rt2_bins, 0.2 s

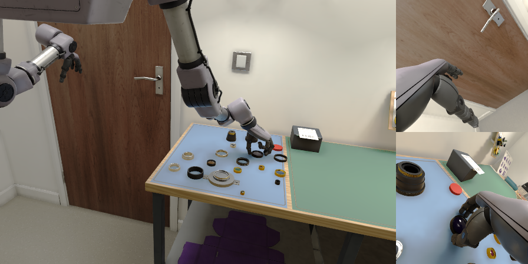R 470 -485 17, 0 0 -100, 34 -94 0, 53, tips 15 14 124, 24 83 126, 5 81 125, -11 40 66, -27 38 60. L 419 353 271, 17 30 -94, -98 -2 -18, 96, tips 15 12 123, 26 -105 124, 5 -106 125, -16 -106 122, -40 -102 103. Base. Camera -592 -474 544, 89 21 -40, 25 -97 5

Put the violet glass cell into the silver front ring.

0 128 128 128 128 128 128 135 128 131 128 128 125 128 128 126 128 128 128 128 128 128 128 128 128 128 128 128 128 0 128 128 128 128 128 128 128 128 128 128 128 128 128 128 128 128 128 128
